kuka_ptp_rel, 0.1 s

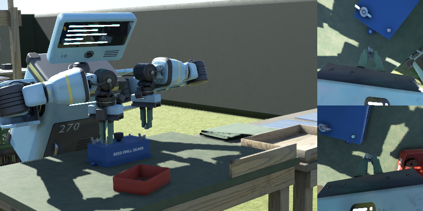R joints 133 34 -85 106 102 -98 -45, 477 -127 111, -1 1 -100, 88 48 -1, 16. L joints 139 43 -85 133 109 -94 18, 357 153 108, 0 0 -100, -96 -30 0, 16. Torso joints 319. Base. Camera 1896 -1136 490, -74 65 -15, 66 75 -2

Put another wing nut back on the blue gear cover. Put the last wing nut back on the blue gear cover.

R: PTP_REL {A1 -0.73, A2 -0.07, A3 1.33, A4 1.78, A5 -0.01, A6 -0.38, A7 -7.69}
R: GRIP(0.0)
L: PTP_REL {A1 0.87, A2 -1.71, A3 -0.45, A4 -0.62, A5 0.59, A6 0.58, A7 9.77}
L: GRIP(0.1)
